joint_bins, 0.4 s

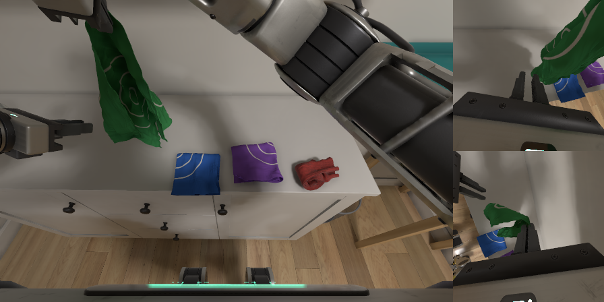R joints 87 -19 -55 83 42 -108 -14, 430 182 1175, 57 26 -78, 81 -2 58, 2. L joints 118 107 -125 138 64 -43 19, 388 311 991, 70 -27 -66, -36 -93 0, 15. Torso joints 422. Base. Head 0 54. Camera 113 0 1285, 58 0 -81, 0 -100 0

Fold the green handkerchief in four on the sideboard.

128 128 128 128 128 128 128 0 128 129 127 128 127 129 128 70 128 128 128 128 128 128
